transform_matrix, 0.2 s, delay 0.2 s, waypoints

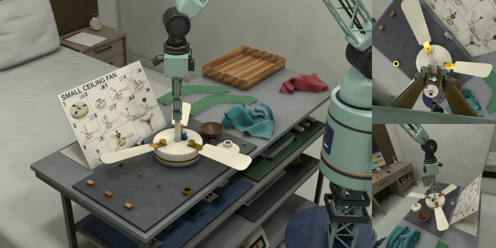R 735 156 1006, 0 0 -100, 1 -100 0, 21. Base. Camera 627 1719 1885, 4 -86 -51, -100 -5 0
matrix: 1.000 0.010 -0.002 0.735 0.010 -1.000 -0.002 0.156 -0.002 0.002 -1.000 1.006; gripper: 0.021
base: 0.000 0.000 0.000

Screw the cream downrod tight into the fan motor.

matrix: 0.801 -0.599 -0.003 0.735 -0.599 -0.801 0.000 0.157 -0.003 0.002 -1.000 1.007; gripper: 0.009
base: 0.000 0.000 0.001
